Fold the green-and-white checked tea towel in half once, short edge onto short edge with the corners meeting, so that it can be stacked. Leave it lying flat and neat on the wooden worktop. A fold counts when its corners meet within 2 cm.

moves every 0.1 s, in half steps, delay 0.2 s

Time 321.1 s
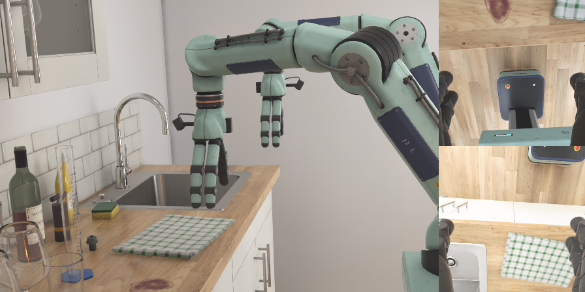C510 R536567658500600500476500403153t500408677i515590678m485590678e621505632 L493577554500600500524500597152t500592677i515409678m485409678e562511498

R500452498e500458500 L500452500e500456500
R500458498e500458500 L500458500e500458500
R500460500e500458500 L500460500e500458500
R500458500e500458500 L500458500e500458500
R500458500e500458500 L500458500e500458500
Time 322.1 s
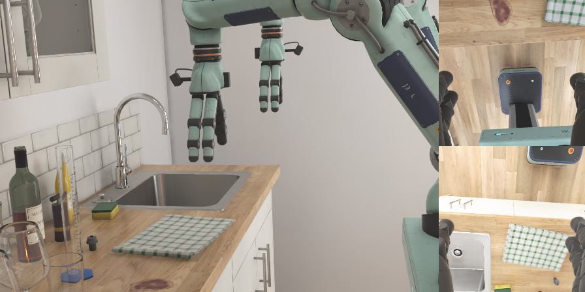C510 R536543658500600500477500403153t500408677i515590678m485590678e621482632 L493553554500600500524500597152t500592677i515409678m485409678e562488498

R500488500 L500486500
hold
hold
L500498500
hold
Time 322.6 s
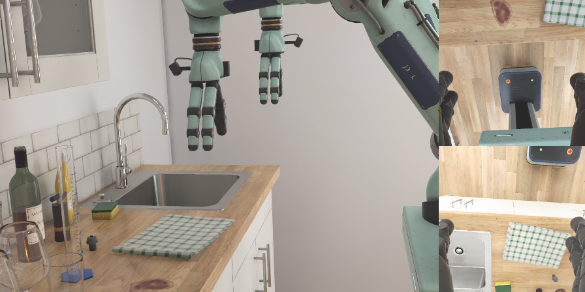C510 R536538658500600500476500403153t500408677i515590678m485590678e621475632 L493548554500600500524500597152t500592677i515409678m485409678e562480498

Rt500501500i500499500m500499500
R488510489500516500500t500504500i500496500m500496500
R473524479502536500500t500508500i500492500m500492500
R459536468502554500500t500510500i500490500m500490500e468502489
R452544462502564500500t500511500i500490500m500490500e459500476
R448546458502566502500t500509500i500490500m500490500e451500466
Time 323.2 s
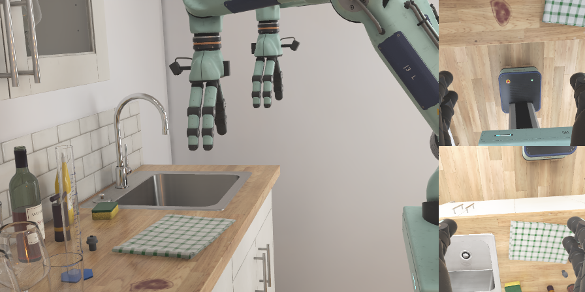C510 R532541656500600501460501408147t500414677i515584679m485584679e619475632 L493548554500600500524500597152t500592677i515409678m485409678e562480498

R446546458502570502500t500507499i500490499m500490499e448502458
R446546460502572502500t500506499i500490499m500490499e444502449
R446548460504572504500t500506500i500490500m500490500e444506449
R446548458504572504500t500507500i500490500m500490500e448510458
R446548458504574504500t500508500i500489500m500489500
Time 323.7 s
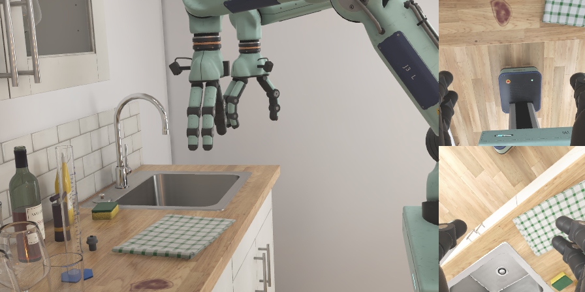C510 R518554645501600502413502450118t500427676i515568678m485568678e605476622 L493548554500600500524500597152t500592677i515409678m485409678e562480498

R444550457502574504500t500508500i500488500m500488500
R444552457502574504500t500508500i500488500m500488500
R444552457502576506500t500508500i500488500m500488500
R442554455504578506500t500508500i500488500m500488500
R440556453504580506500t500509500i500488500m500488500
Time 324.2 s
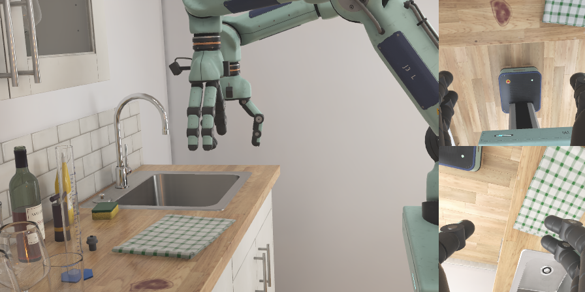C510 R503567634501600505401500516091t500438677i515552678m485552678e590480612 L493548554500600500524500597152t500592677i515409678m485409678e562480498

R438558453504582508500t500509500i500488500m500488500
R436558453502584508500t500510500i500488500m500488500
R438560453502586508500t500510500i500489500m500489500
R436560453504586508500t500511500i500495500m500495500
R436562453504586510500t500511500i500496500m500496500e441568439
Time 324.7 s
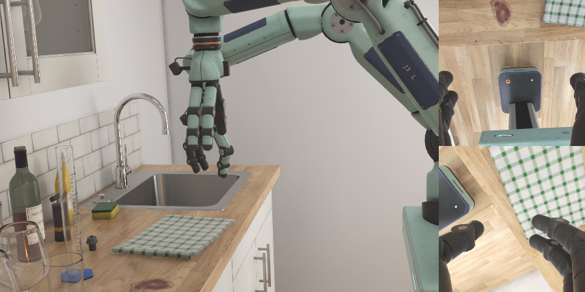C510 R485584620501600508446494584057t500453677i515533678m485533678e569494596 L493548554500600500524500597152t500592677i515409678m485409678e562480498

R436564455504586510500t500512500e443576441
R434566455504588510500t500502500i500498500m500498500
R432570455504578510500t500501500i500499500m500499500
R430574455504560510500t500502500
R441568465502536508500t500505500
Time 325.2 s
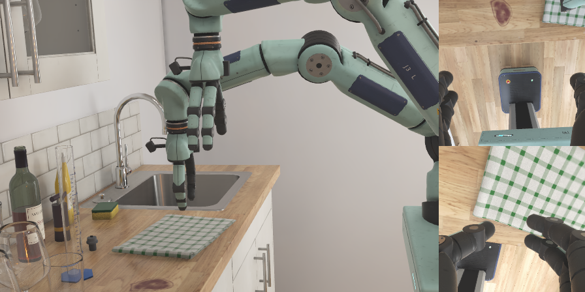C510 R470600609501599511515489598042t500465677i515529678m485529678e556511584 L493548554500600500524500597152t500592677i515409678m485409678e562480498

R459558478500516504500t500505500
R476534491500504502500t500505499i500496499m500496499
Rt500501500i500499500m500499500
R498500502t500501500i500501500m500501500
Ri500502500m500502500
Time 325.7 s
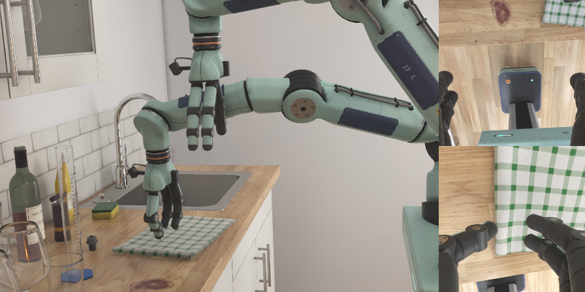C510 R458614602500599513537488592035t500470676i515527678m485527678e545533582 L493548554500600500524500597152t500592677i515409678m485409678e562480498

Ri500501500m500501500
hold
R498502500
R490514500e495516516
R482530499502500500500e487536527
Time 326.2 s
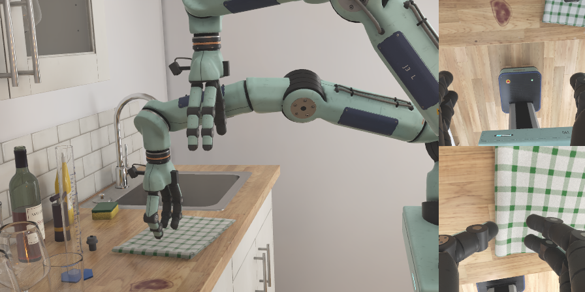C510 R458614603500599512537489592036t500470677i515528678m485528678e545533582 L493548554500600500524500597152t500592677i515409678m485409678e562480498

R480536501
R488524499e491526520
R492516500
R488530499502498502500
R500500500500500500500 L500500500
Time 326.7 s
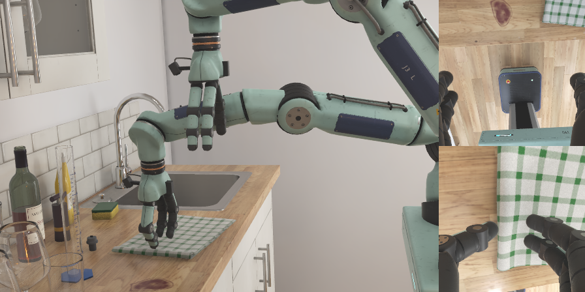C510 R454620602500599513537488592036t500470677i515528678m485528678e543541587 L493548554500600500524500597152t500592677i515409678m485409678e562480498

hold
hold
hold
hold
hold
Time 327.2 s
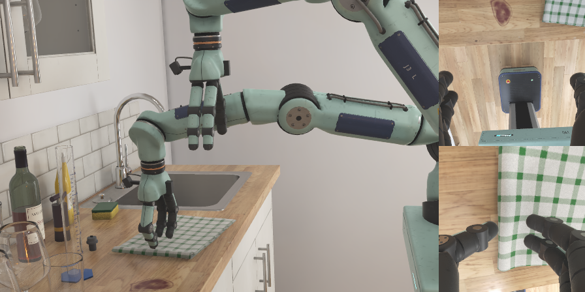C510 R454620603499599513537488592036t500470677i515528678m485528678e543541587 L493548554500600500524500597152t500592677i515409678m485409678e562480498

R502500500
R500504500
R500508500
R500508502
R500506502
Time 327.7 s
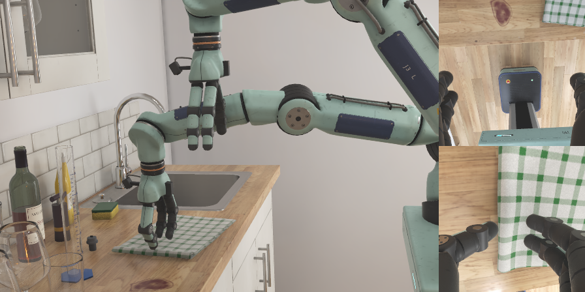C510 R454621603500599513537488592036t500470677i515528678m485528678e543542587 L493548554500600500524500597152t500592677i515409678m485409678e562480498

R500506502
hold
hold
hold
R500500500
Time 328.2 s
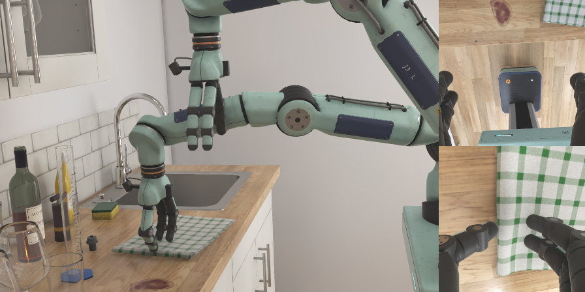C510 R454623603500599513537488592036t500470677i515528678m485528678e542542588 L493548554500600500524500597152t500592677i515409678m485409678e562480498

R500504500
R500506500
R500506500
R500506502
R500506502
R500506500
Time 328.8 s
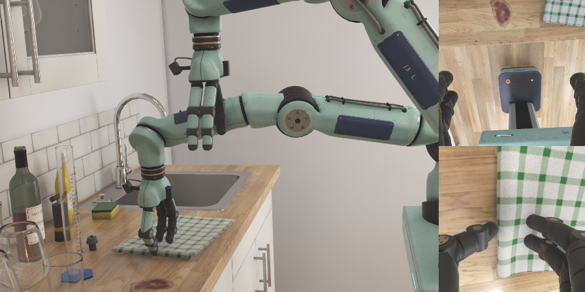C510 R454624603500599513537488592036t500470677i515528678m485528678e542543588 L493548554500600500524500597152t500592677i515409678m485409678e562480498

hold
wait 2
R500500502
R500504502
R502506502
R502508500
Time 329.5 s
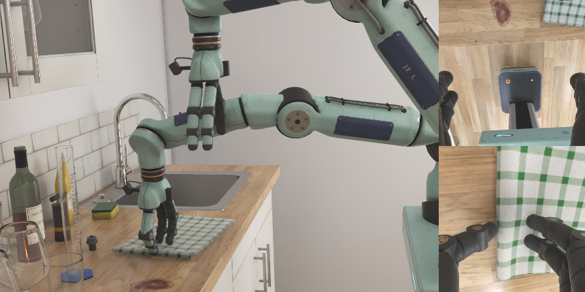C510 R454625603500599513537488592036t500470677i515528678m485528678e542543588 L493548554500600500524500597152t500592677i515409678m485409678e562480498

R500506500
R500506500
R500504502
hold
hold
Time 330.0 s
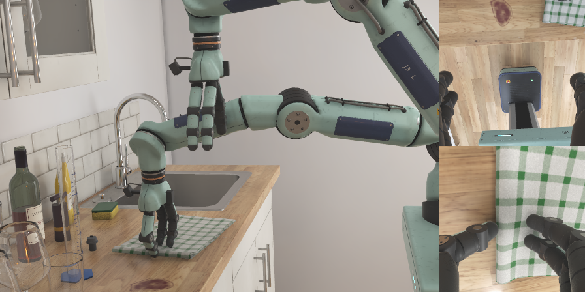C510 R454627603500599513537488592036t500470677i515528678m485528678e542544588 L493548554500600500524500597152t500592677i515409678m485409678e562480498

R500500498 L502500496
R498500498 L505500474
R496500496 L510498446
R496500496 L513498427
R496502496502500500500 L515500423
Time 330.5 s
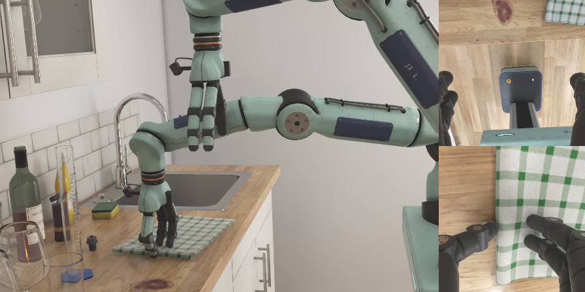C510 R454627603500599513537488592036t500470677i515528678m485528678e542544588 L493548550500600500524500597152t500592677i515409678m485409678e563479496

R494502498 L513500437
R494500498 L508500456
R496502498 L503500480
L502500494
hold
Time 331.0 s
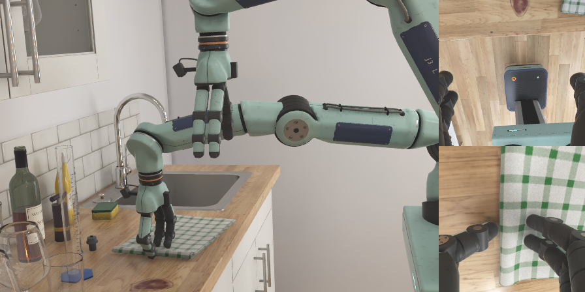C510 R453627602500599514537487592036t500470676i515528678m485528678e541548588 L496548534500600500524500597152t500592677i515409678m485409678e569475484

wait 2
R500502500
R500504500t500498500
R500506500t500498500
Rt500498501
R500506502
hold
R502508502502500500500t500497501
hold
Rt500496501
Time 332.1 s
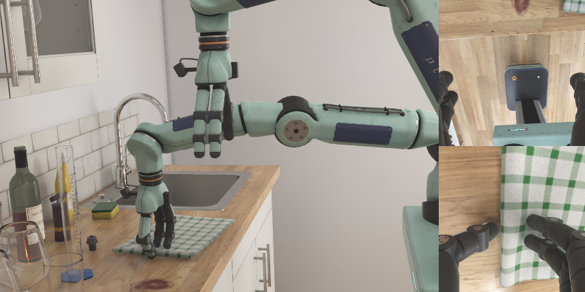C510 R453627602499599513537488592035t500471676i515528678m485528678e541549588 L497548534500600500524500597152t500592677i515409678m485409678e570475483

hold
Rt500496502
hold
Rt500499501i500499500m500499500
R500508502t500503500i500496500m500496500
R502508504t500505500
Ri500496500m500496500
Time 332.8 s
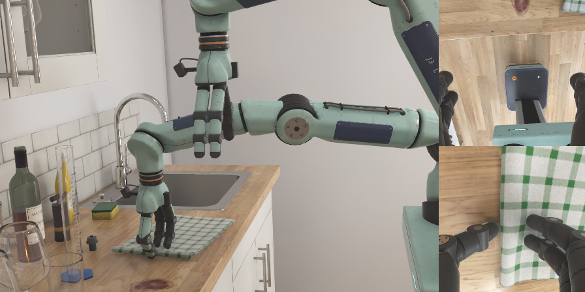C510 R453627602499599514537488592035t500471676i515528678m485528678e541547588 L497548534500600500524500597152t500592677i515409678m485409678e570475483

R504506508t500504500i500496500m500496500
R504506510504500498500t500504500i500496500m500496500
R504506510t500504500i500496500m500496500
R504506508506500498500t500504500i500496500m500496500
R504506510506500498500t500504500i500496500m500496500
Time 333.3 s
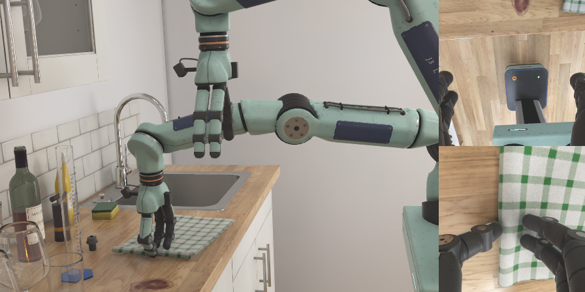C510 R453627603499599514537487592023t500477676i515522678m485522678e541547588 L497548534500600500524500597152t500592677i515409678m485409678e570475483

R504506508506500498500i500496500m500496500
R502506508506500496500t500503500i500496500m500496500
R502506508506500496500t500503501i500496500m500496500
R504506508508500496500t500503501i500496500m500496500 L498500500
R504506510508500496500t500503501i500496500m500496500
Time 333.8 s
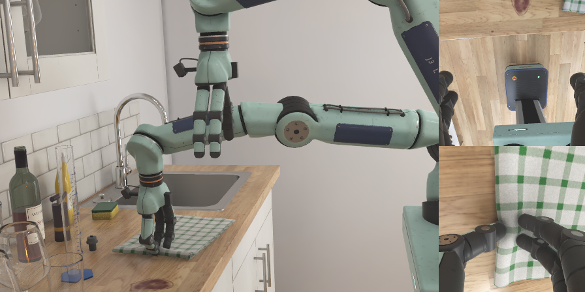C510 R453627604501598518536483591012t500482676i515517678m485517678e541549587 L497548534500600500524500597152t500592677i515409678m485409678e569475483

R504508508508500496500t500504500i500495500m500496500
Rt500504500i500495500m500496500
R502506504t500504500i500495500m500495500
Ri500494499m500495500
Rt500504501i500495500m500494500
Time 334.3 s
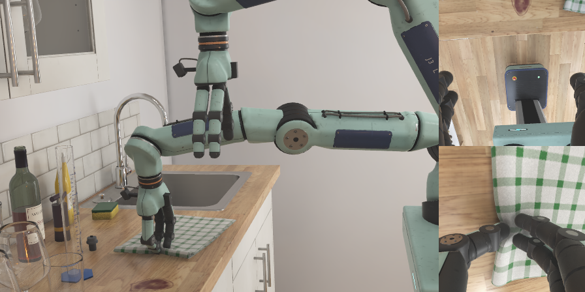C510 R454627605503597523536478591003t500487676i515512678m485512678e541553587 L496548534500600500524500597152t500592677i515409678m485409678e569475483

Rt500504500i500495500m500493499
Rt500501500i500495500m500498499
Rt500503499i500498499m500495498
Rt500507497i500496498m500492497
R500498502500500500500t500510496i500494497m500490496
R502490504498500502500
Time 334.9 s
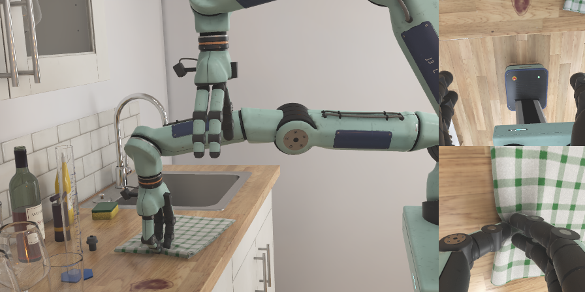C510 R454627606503597523536477591000t500488677i515506679m485510679e541553587 L496548534500600500524500597152t500592677i515409678m485409678e569475483

R504476508492500504500
R507452520486500505500
R511434531482500509500
R516432541478500509500
R518440541480500509500
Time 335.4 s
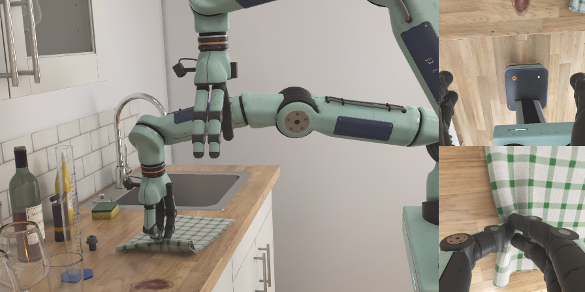C510 R455618609499599514537487592000t500492676i515503677m485508679e544537590 L496548534500600500524500597152t500592677i515409678m485409678e569475483

R513466531488500505500
R504488510
R500500500
hold
hold
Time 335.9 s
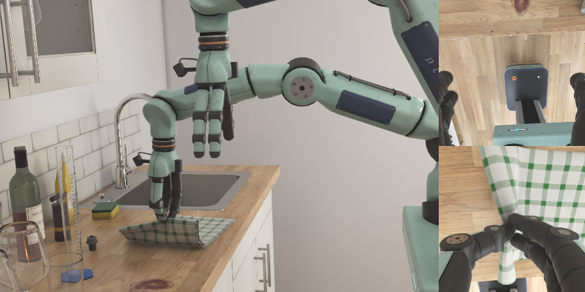C510 R458610615494600504537498593000t500492676i515503677m485508679e548526596 L496548534500600500524500597152t500592677i515409678m485409678e569475483

hold
hold
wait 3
R493518480508500496500
R486536459516500491500
R482554453518500491500
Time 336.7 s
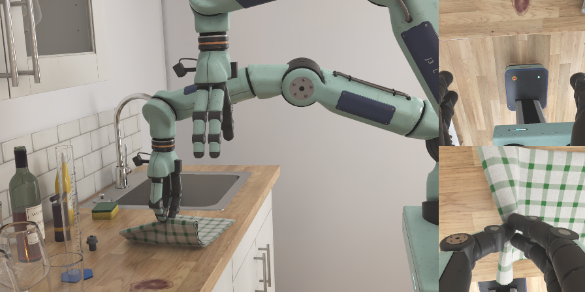C510 R458610615495600505537498593000t500492676i515503677m485508679e548526596 L496548534500600500524500597152t500592677i515409678m485409678e569475483

R484562463518500493500
R491556476514500495500
R495544484510500496500
R496524492
hold
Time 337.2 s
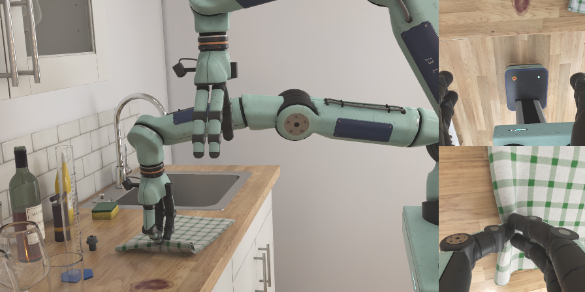C510 R454624606502598520536481591000t500492676i515503677m485508679e541549587 L496548534500600500524500597152t500592677i515409678m485409678e569475483

hold
hold
hold
hold
R500506500t500505498
Rt500498499i500504500m500499498
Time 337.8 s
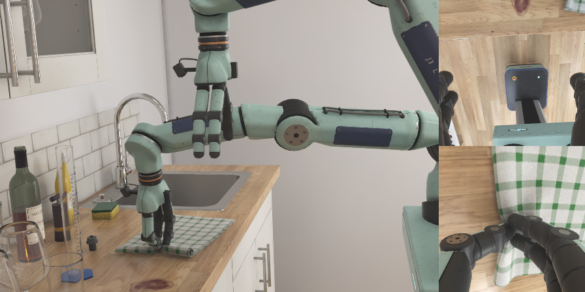C510 R454626605502598521536479591000t500493675i515503677m485508679e541551587 L496548534500600500524500597152t500592677i515409678m485409678e569475483

R498504498498502500500t500486501i500517501m500511499
R498502498496502500500t500484501i500525501m500519500
R498494496494500500500t500478502i500521501m500520501
R500488494492500500500t500486501i500514501
R502488492492500500500i500506500
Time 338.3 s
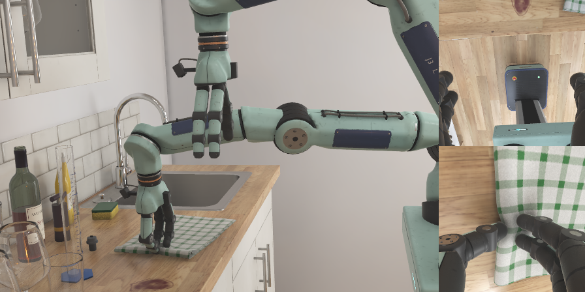C510 R453626605502598520537481591017t500480676i515520678m485520678e541553588 L496548534500600500524500597152t500592677i515409678m485409678e569475483

R502492494492502498500
R502496494492502498500
R502502496494500498500
hold
hold
